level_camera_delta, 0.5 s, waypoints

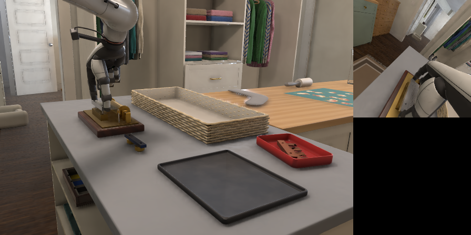R -238 205 944, 0 100 0, -50 0 87, 76, tips 22 1 177, 21 132 178, 9 64 89, -15 61 79, -31 60 72. Camera 287, 0 26 97, 100 -2 0

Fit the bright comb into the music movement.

R500512500500500500485t500519501i501481501m500500500r500500500l501500500
